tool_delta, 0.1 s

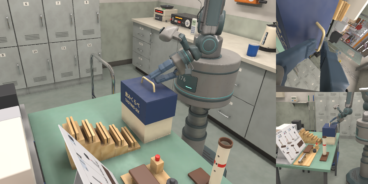R 75 374 858, -82 56 -8, -52 -81 -28, 16. Base. Camera 628, 1 46 89, 100 -3 0

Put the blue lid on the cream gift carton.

R500500490500500500500 B500500500
